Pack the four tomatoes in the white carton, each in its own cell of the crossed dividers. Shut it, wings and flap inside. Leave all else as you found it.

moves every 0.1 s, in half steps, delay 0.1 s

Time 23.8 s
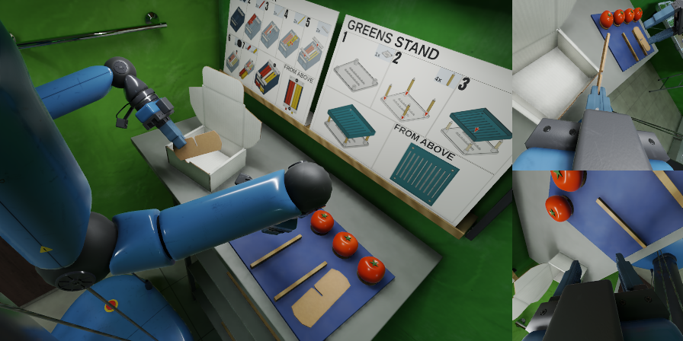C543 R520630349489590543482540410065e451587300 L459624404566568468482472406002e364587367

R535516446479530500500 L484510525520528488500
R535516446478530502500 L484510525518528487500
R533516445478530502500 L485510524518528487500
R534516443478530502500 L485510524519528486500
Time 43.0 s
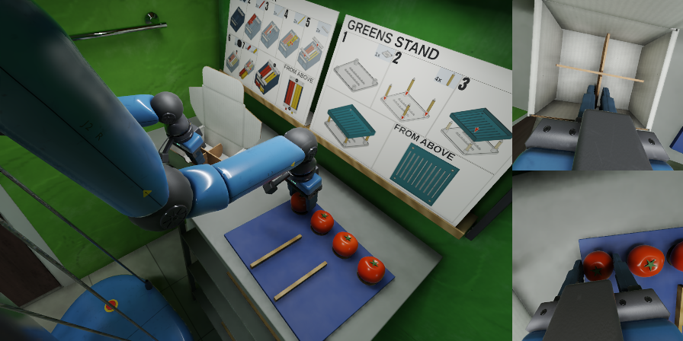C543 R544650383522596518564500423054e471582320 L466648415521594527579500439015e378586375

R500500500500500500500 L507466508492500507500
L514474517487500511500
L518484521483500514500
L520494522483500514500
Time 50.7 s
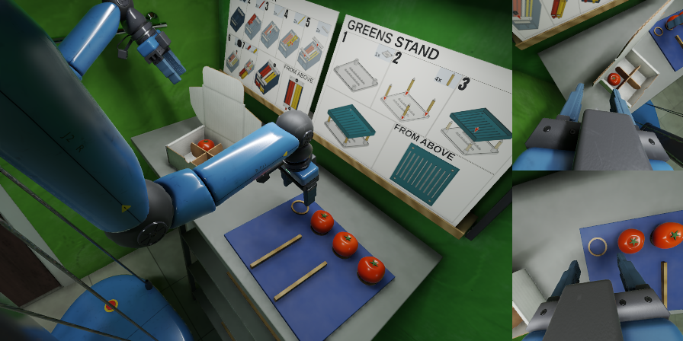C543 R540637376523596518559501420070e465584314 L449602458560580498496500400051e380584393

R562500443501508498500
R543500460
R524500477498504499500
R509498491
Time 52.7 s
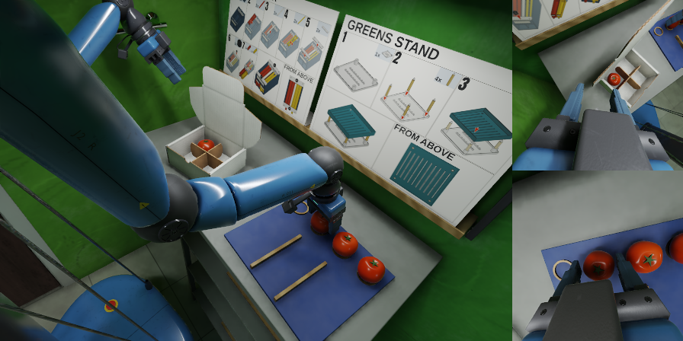C543 R556650367524596516555500417064e474582315 L449602458560580498496500400051e380584393

R500500500500500500497
hold
R500498500500500500497
hold
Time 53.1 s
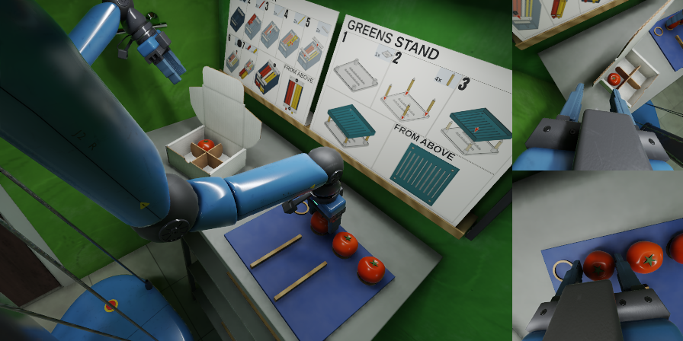C543 R556650367524596516555500417058e474582315 L449602458560580498496500400051e380584393

R500500500500500500497
hold
hold
R500500500500500500497
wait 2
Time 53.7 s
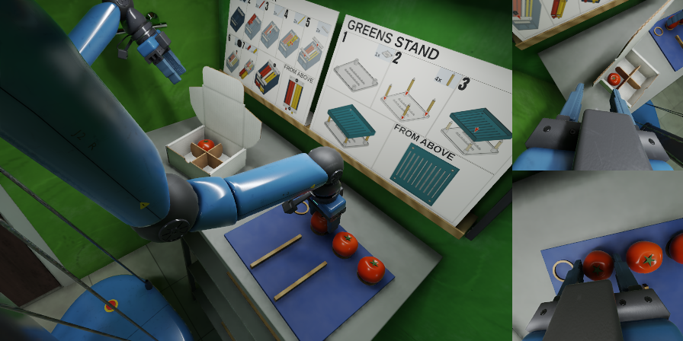C543 R556650366524596516555500417055e474582315 L449602458560580498496500400051e380584393

R495482497
R489462496
R474448502
R459442512501498498500
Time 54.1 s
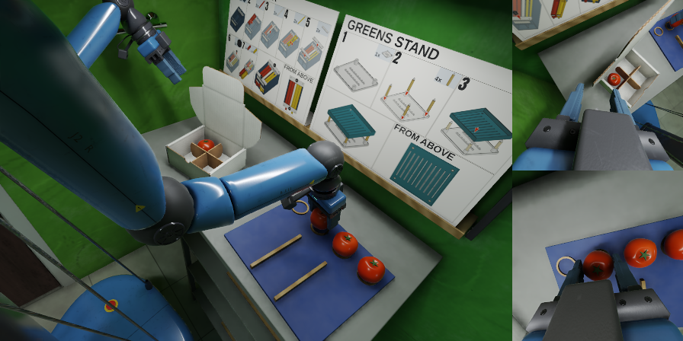C543 R553643366524596516555500417055e471583314 L449602458560580498496500400051e380584393

R441452531501494498500
R425468552500492500500
R420480561500490500500
R419484563502490501500
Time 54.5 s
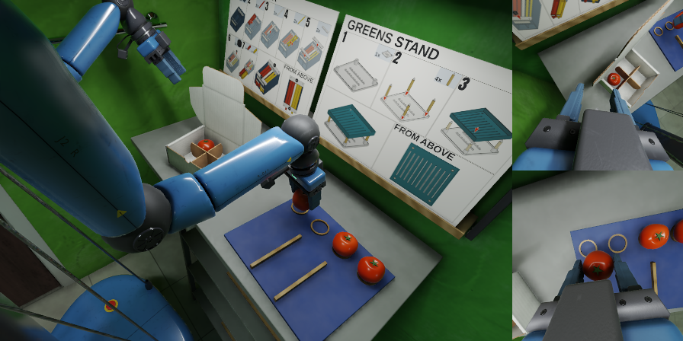C543 R539636374524595518559500419055e465585313 L449602457560580498496500400051e380584393

R419484563502492501500
R420484561500492500500
R418486562501490498500
R418486562503490499500
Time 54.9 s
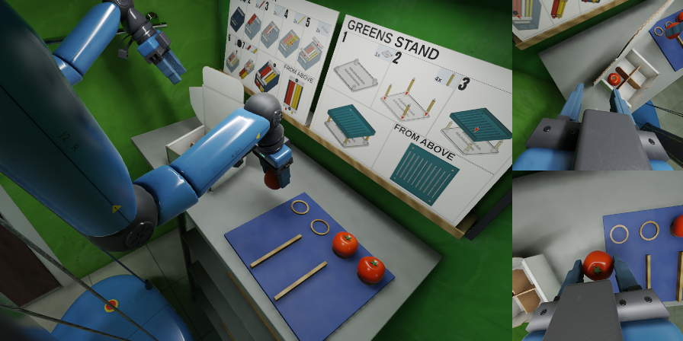C543 R521632388524595519565499424055e460585313 L449602458560580498496500400051e380584393

R419488560502492501500
R417488559502492501500
R415492558502490501500
R414494555500490500500
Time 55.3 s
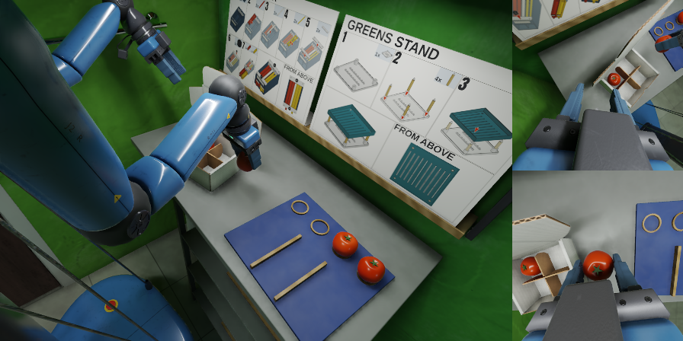C543 R502630401523595522570500428055e456585315 L449602458560580498496500400051e380584393

R412496552500490500500
R410498551502490501500
R409502548502492501500
R409504545501492498500
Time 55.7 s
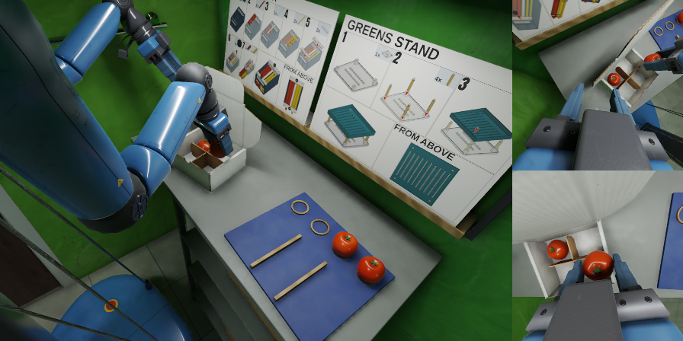C543 R482629412521595524575500433055e454585320 L449602458560580498496500400051e380584393

R411506544501492498500
R418504541502492501500
R438504530502492501500
R460502519
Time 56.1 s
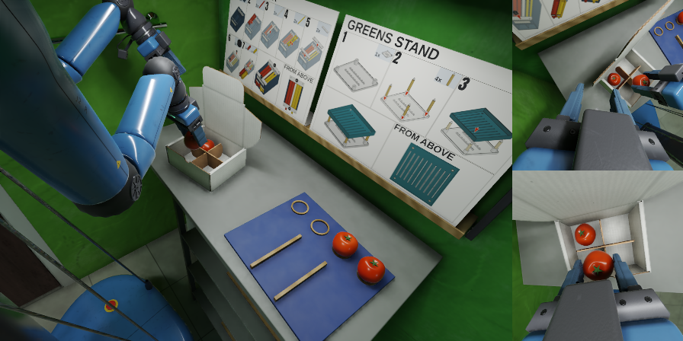C543 R461631422521594526579500438055e449583327 L449602458560580498496500400051e380584393

R482500508
hold
R500498500
hold
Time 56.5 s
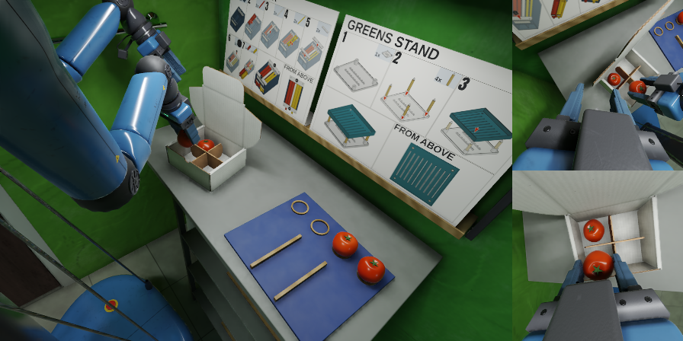C543 R459631423520594526579500439055e448583328 L449602458560580498496500400051e380584393

R500500500499500502500
R500508500495500504500
R500516500492500507500
R501524498488500509500
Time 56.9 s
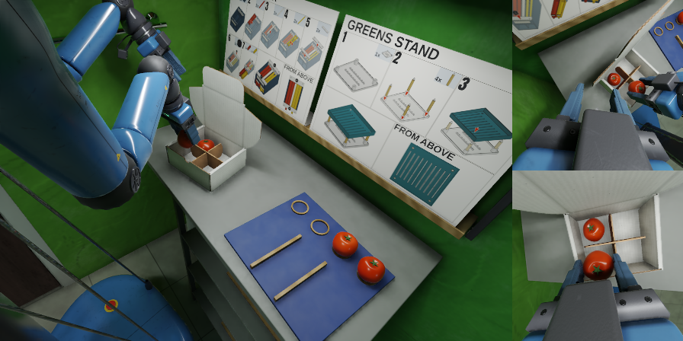C543 R459632423518595524579500439055e449582328 L449602458560580498496500400051e380584393

R501530498485500510500
R500536500488498509500
R498542499
R498538499499500502500
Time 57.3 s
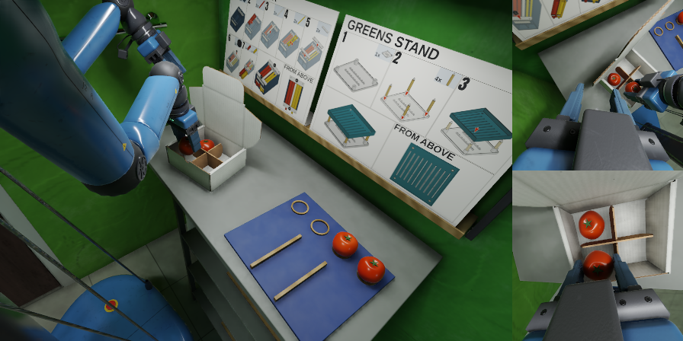C543 R459640423512598515580500440055e450580334 L449602458560580498496500400051e380584393

R499532497
R501526498
R501526498
R500524500
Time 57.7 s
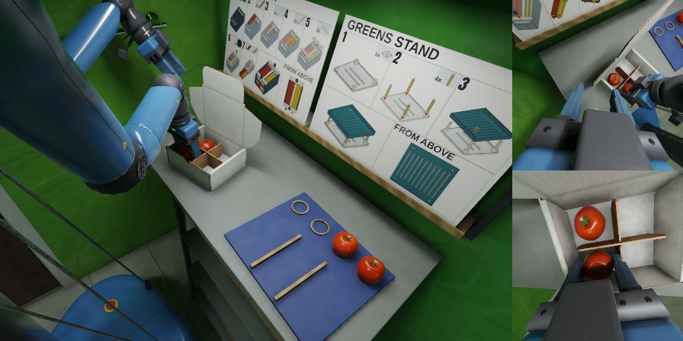C543 R459648422511598515579500439055e450580334 L449602458560580498496500400051e380584393

R500520500
R500510500
hold
hold
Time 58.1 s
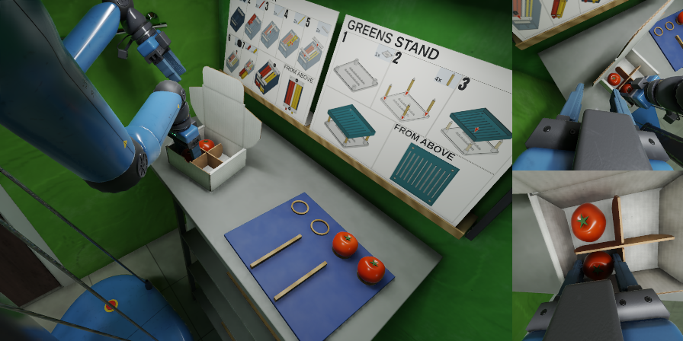C543 R459651423512598515579500439055e450580335 L449602458560580498496500400051e380584393

hold
R500502500500500500504
hold
R500492500
R500476500
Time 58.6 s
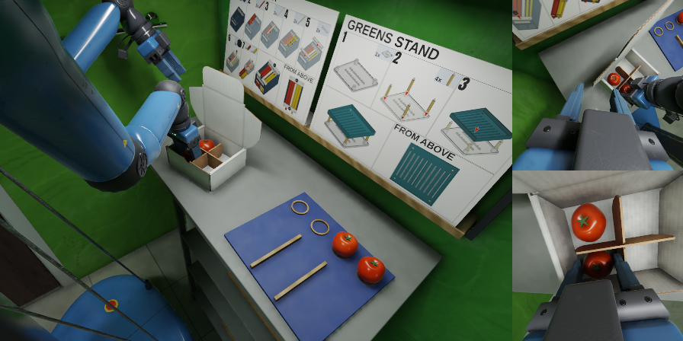C543 R459650422512598514580499439059e450580335 L449602458560580498496500400051e380584393

R500452500
R501432498
R520436484500504500500
R551462462500506500500
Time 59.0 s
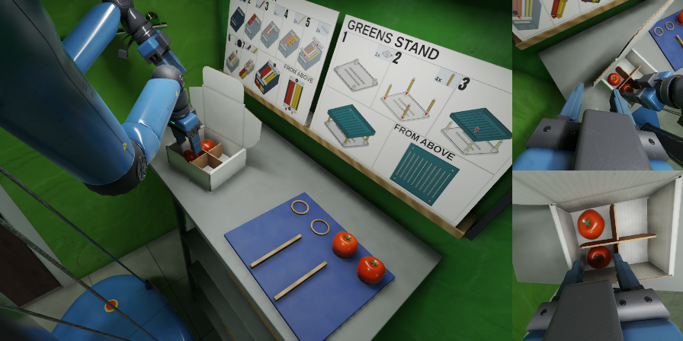C543 R460639422512598515579500439059e450580334 L449602458560580498496500400051e380584393

R570486448501508498511
R581498440501510498500
R584500439501510498500
R581502440502510497500
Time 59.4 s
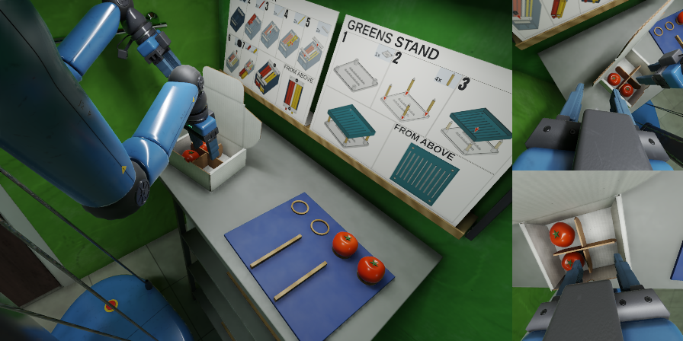C543 R476636411513598515575500434059e453583325 L449602458560580498496500400051e380584393

R582502438502510497500
R582500438501510498500
R581500440501510498500
R583502441500510496500
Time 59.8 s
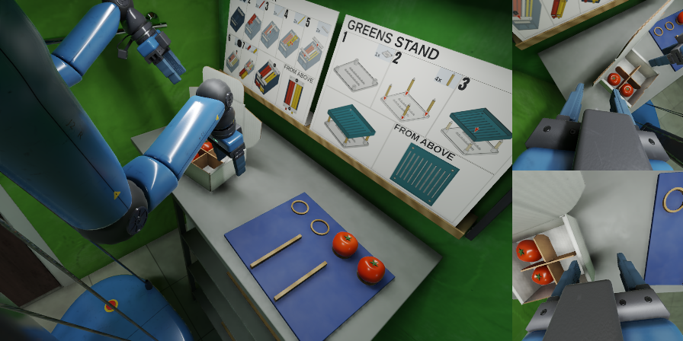C543 R495636397515598515570500428070e455585316 L449602458560580498496500400051e380584393

R583502441500510496500
R582502438501510498500
R581500440501510498500
R581500440502512497500
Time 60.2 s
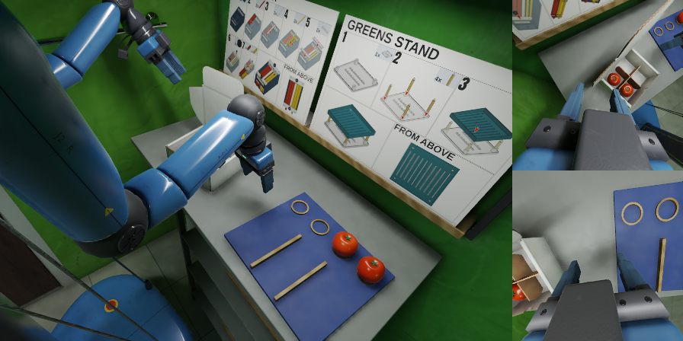C543 R514637384518597515564500423070e456586311 L449602458560580498496500400051e380584393

R583500441500512496500
R581500440499510497500
R583500441501510498500
R584502439502510497500
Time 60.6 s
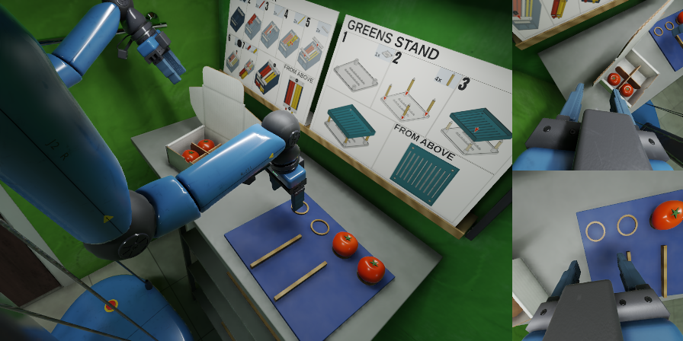C543 R533637371521597515558500418070e460586310 L449602458560580498496500400051e380584393

R582500438500510496500
R582500438499510497500
R580500442501510498500
R577500444502510497500
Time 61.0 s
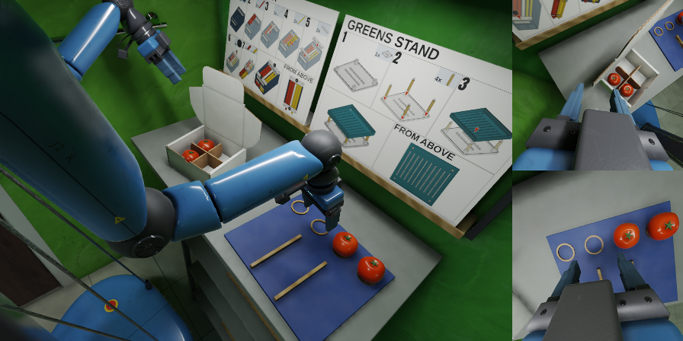C543 R552637358523596514551500414070e467585311 L449602458560580498496500400051e380584393

R566500452499508497500
R544500465499506497500
R524498481
R508498493
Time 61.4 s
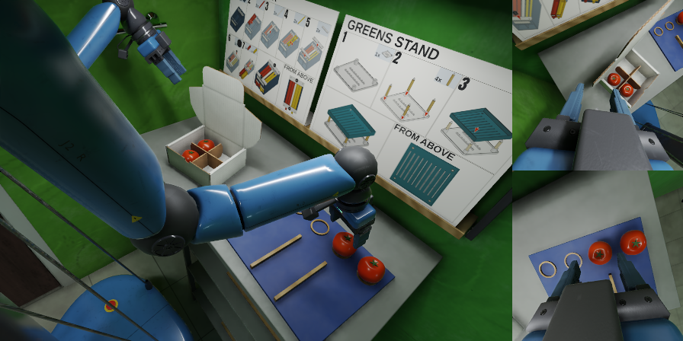C543 R564637349526596513546500411070e475583311 L449602458560580498496500400051e380584393

R500498500500500500500
hold
R500500500
R502510501500500500497
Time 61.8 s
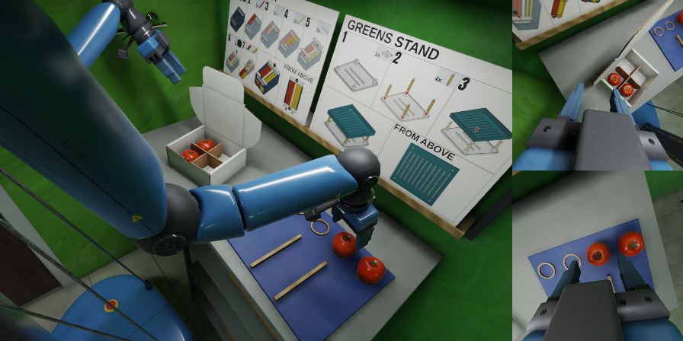C543 R565637349526596513547500411070e476582311 L449602458560580498496500400051e380584393

R505528503
R507540504
R506544506
R506540506
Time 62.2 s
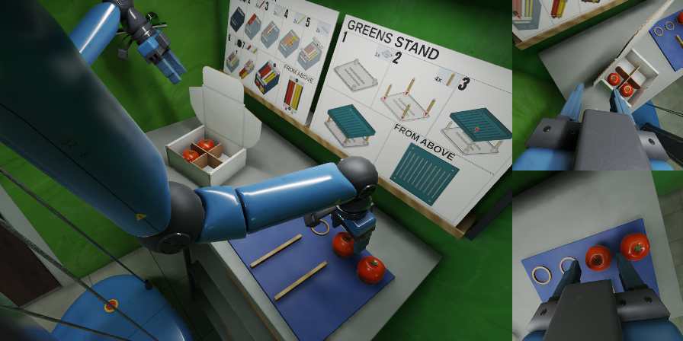C543 R566644349526596513547500411067e477582311 L449602458560580498496500400051e380584393

R507532504
R505520503
R502508501
hold
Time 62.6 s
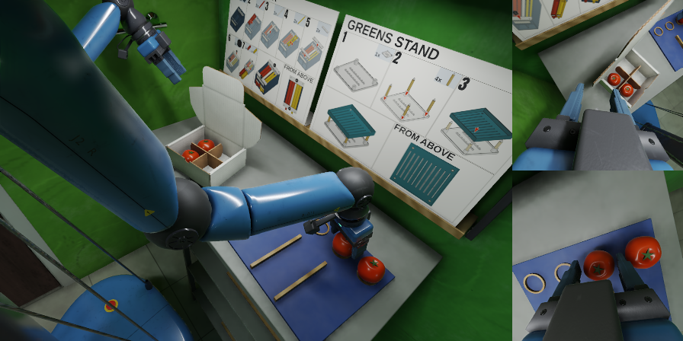C543 R567650350526596513547500411067e479581312 L449602458560580498496500400051e380584393

hold
R500498500500502500497
hold
hold
hold
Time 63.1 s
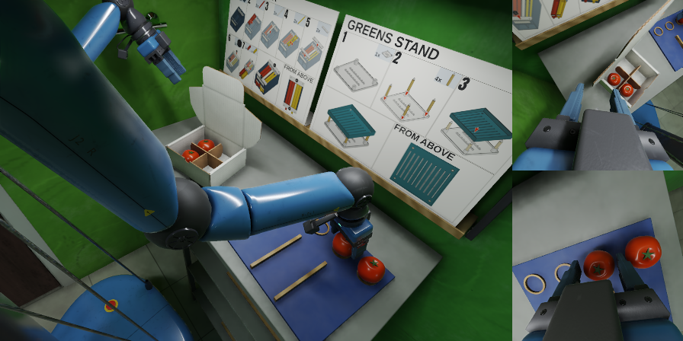C543 R567650350526596513546500411067e479581312 L449602458560580498496500400051e380584393

hold
R500500500500500500497
hold
R500500500500500500497
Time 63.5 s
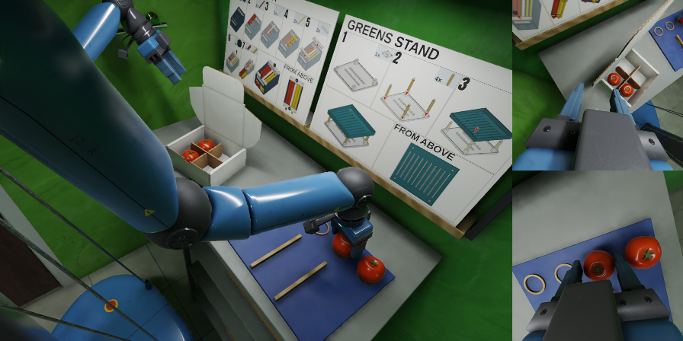C543 R567650350526596513546500411061e479581312 L449602458560580498496500400051e380584393

hold
R500500500500500500497
hold
hold
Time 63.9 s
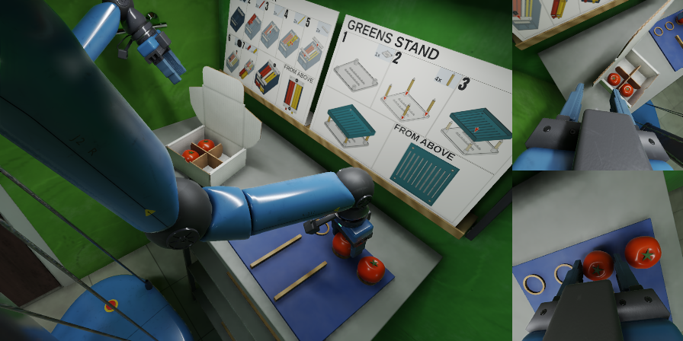C543 R568650350526596513546500411057e479581312 L449602458560580498496500400051e380584393

R500498500500500500497
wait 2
R495482497
R489462496
R473448503500498500500
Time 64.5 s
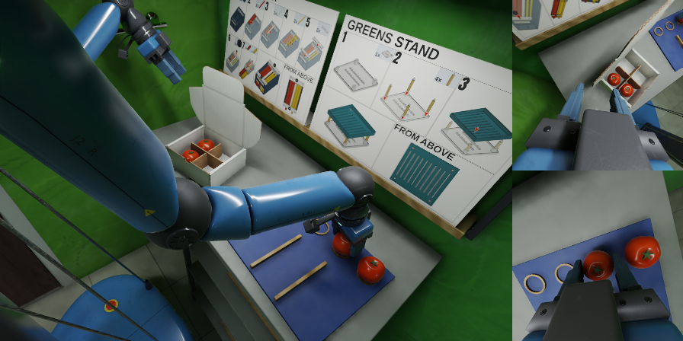C543 R567649350526596513546500411055e479581312 L449602458560580498496500400051e380584393

R457444515500496500500
R443454537501492498500
R430472555503490499500
R426484564502488501500
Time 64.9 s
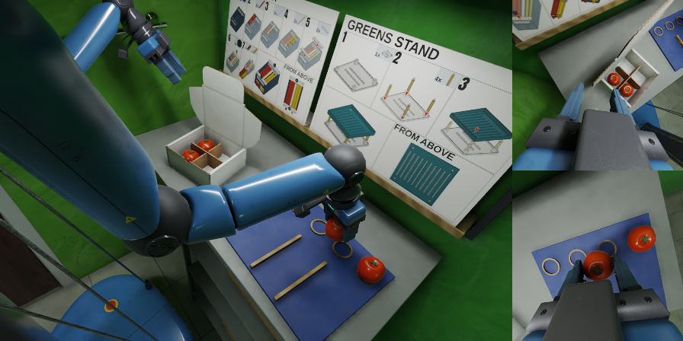C543 R558638354526595514549500413055e471584311 L449602457560580498496500400051e380584393

R425488566500488500500
R424488567500488500500
R424488567503488499500
R424488567503488499500
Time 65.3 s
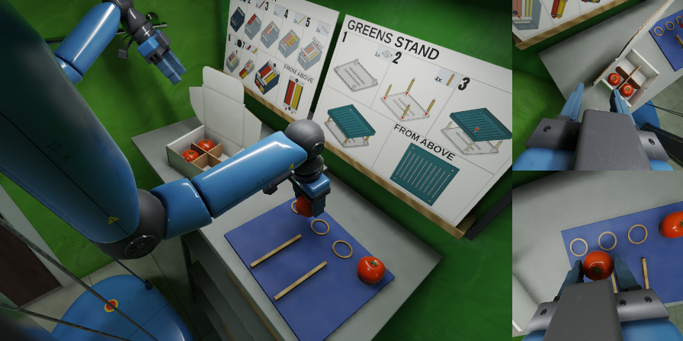C543 R541634368525595517556500417055e463585310 L449602458560580498496500400051e380584393

R424486567500488500500
R424488567500488500500
R424488567502488501500
R425488568502488501500
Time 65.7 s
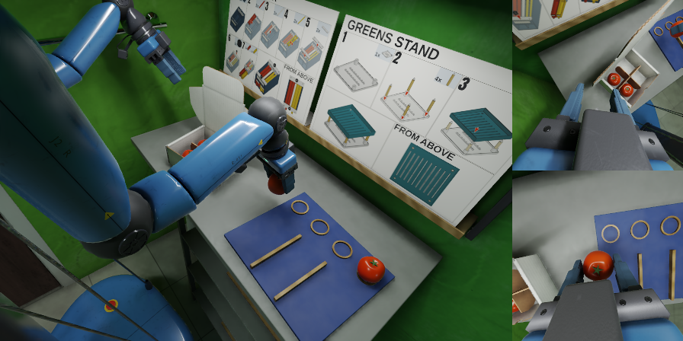C543 R524632383524595519564500423055e458586311 L449602458560580498496500400051e380584393

R427488569503488499500
R426490571503488499500
R426492571500488500500
R430496573500488500500
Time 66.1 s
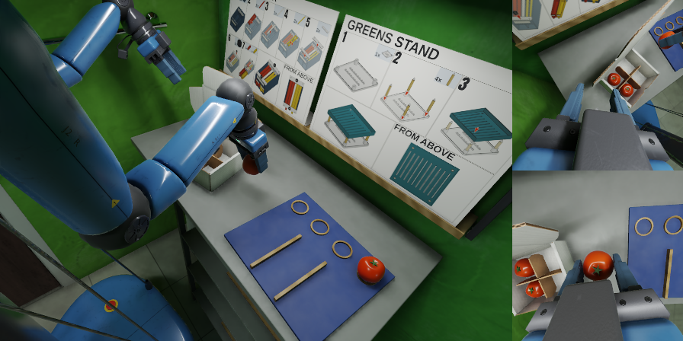C543 R506629398523595523570500429055e457586314 L449602458560580498496500400051e380584393

R433500575502488501500
R439502576502488501500
R446506573503488499500
R460506556503492499500
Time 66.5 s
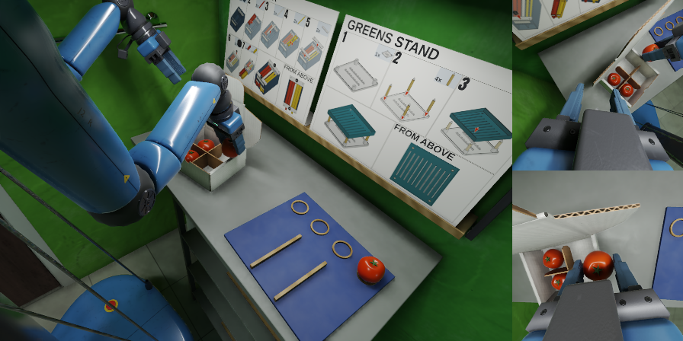C543 R491629414521595525576500436055e456584324 L449602458560580498496500400051e380584393

R476504535500494500500
R489500517
hold
hold
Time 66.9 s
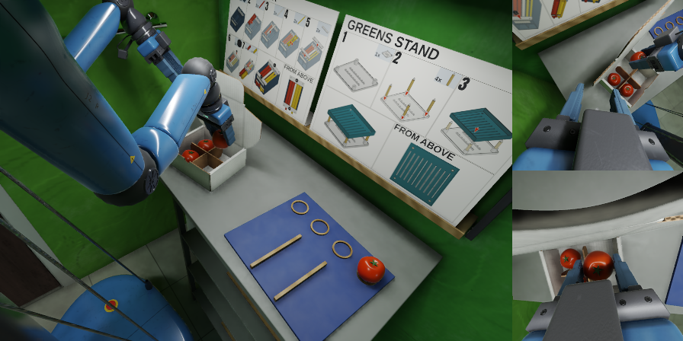C543 R484631423520594526580500439055e456582330 L449602458560580498496500400051e380584393

hold
hold
R503512502495500504500
R508524502492500507500
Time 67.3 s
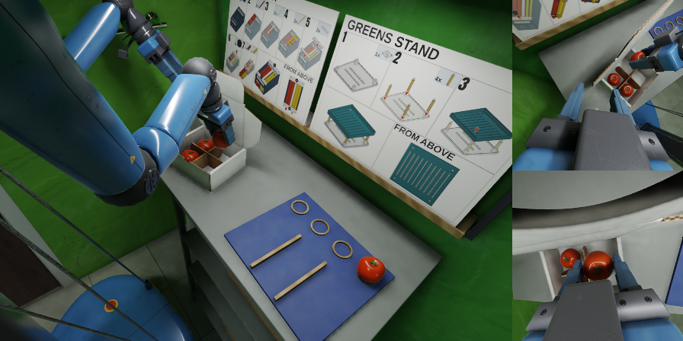C543 R485631423520595526580500439055e456581331 L449602458560580498496500400051e380584393

R510534503491500509500
R510540503491500509500
R506542501494500506500
R502538501
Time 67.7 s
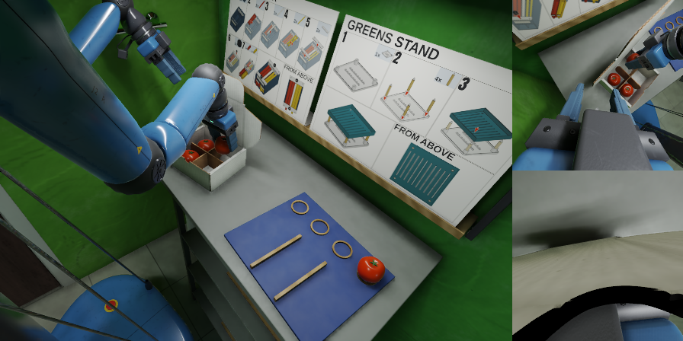C543 R487638424514597519579500439055e458579335 L449602458560580498496500400051e380584393

R497528501
R496516503
R496510503
R495508504
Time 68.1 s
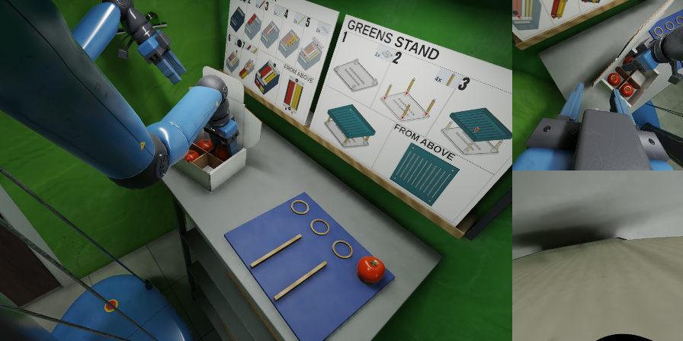C543 R486645424513597519579501439055e459579337 L449602458560580498496500400051e380584393

R496512503
R497518501
R498522499
R500518500
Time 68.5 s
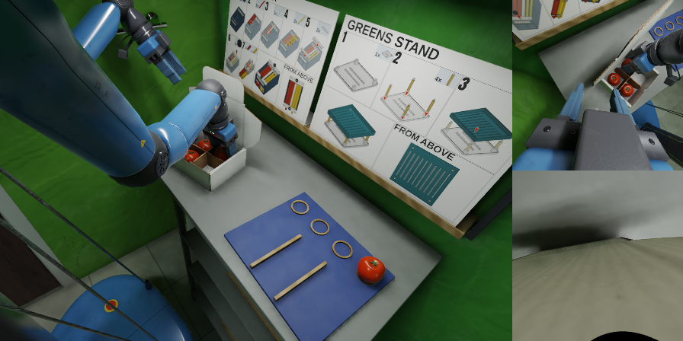C543 R486648425513597518579501439055e458578337 L449602458560580498496500400051e380584393

R501510498
hold
hold
R499504497498500499503
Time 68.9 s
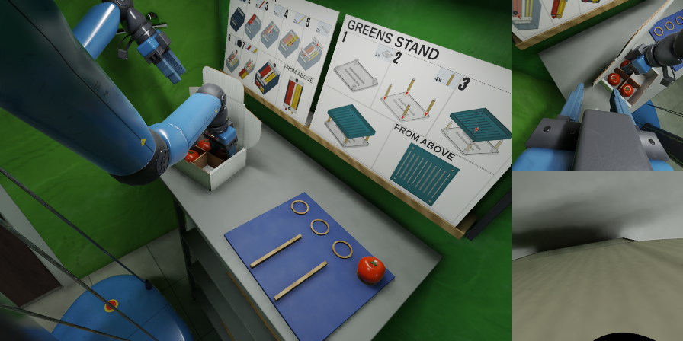C543 R486651425513597519579501439055e459578338 L449602458560580498496500400051e380584393

hold
R501492498
R501476498
R500452500
R501432498
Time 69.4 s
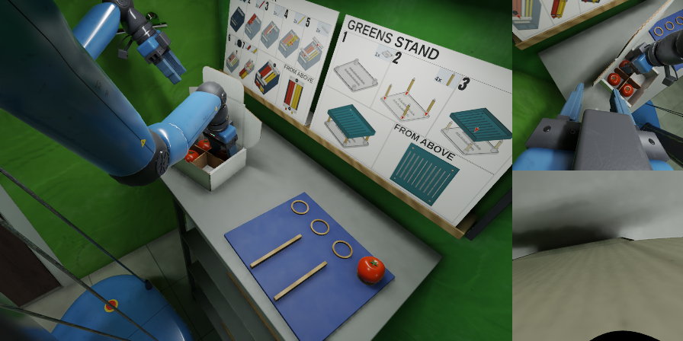C543 R486647425513597518579500439058e458579337 L449602458560580498496500400051e380584393

R516436484500502500500
R541462454500508500500
R562486434501512498511
R570498427501512498500
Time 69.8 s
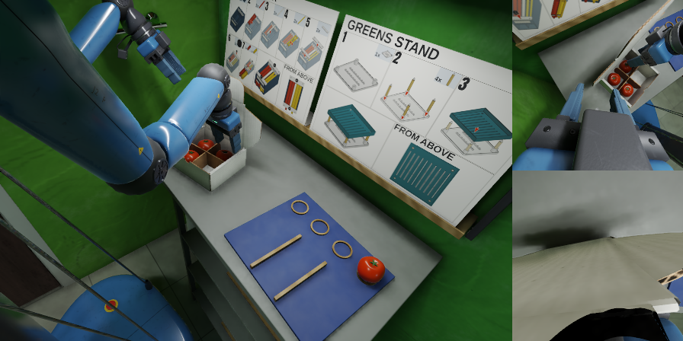C543 R492636418514597518577501436058e459581330 L449602458560580497496500400051e380584393

R570502424501512498500
R570502424501512498500
R570502424499512497500
R570502424499512497500
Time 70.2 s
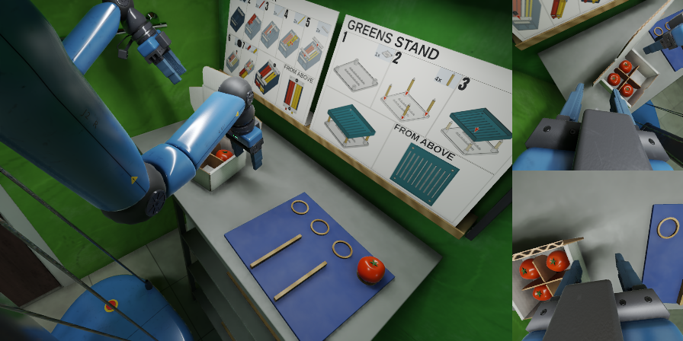C543 R506636404517597518572501430069e460584322 L449602458560580498496500400051e380584393

R569500426501512498500
R570500427501512498500
R570502424499514497500
R570502424499514497500
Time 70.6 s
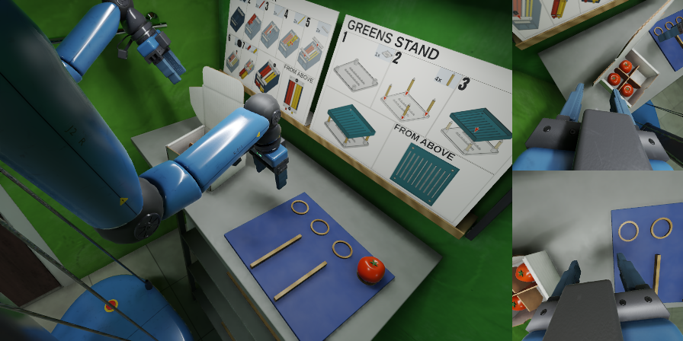C543 R524636385520597517564500423069e462585314 L449602458560580498496500400051e380584393

R570502424501512498500
R570502424502512497500
R570500424500512496500
R569500426499512497500
